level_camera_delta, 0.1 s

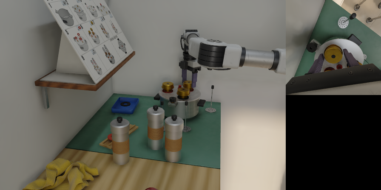R 219 490 1338, 1 100 0, 50 0 -87, 63. Base. Camera 633, 0 38 92, 100 1 0

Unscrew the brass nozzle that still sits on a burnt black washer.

R500497500500500500500 B500500500
